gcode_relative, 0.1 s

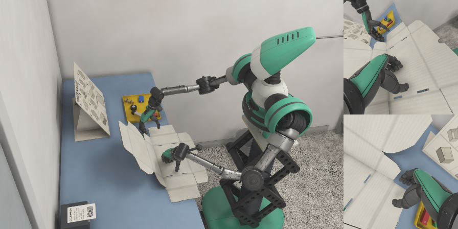R 547 -234 885, -33 8 -94, 94 3 -33, 60, tips 15 10 125, 21 84 125, 4 85 125, -13 85 122, -28 87 109. L 486 38 867, 0 0 -100, -17 99 0, 52, tips 15 -14 125, 21 -81 125, 4 -80 125, -13 -81 122, -27 -83 109. Base. Camera 815 1210 2150, -20 -76 -62, -97 23 3

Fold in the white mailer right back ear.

T1 G91 G1 X6.5 Y2.4 Z-2.8 A2.0 B0.1 C0.5 S59.8
T2 G91 G1 X0.0 Y0.0 Z0.0 A0.0 B0.0 C0.0 S53.9
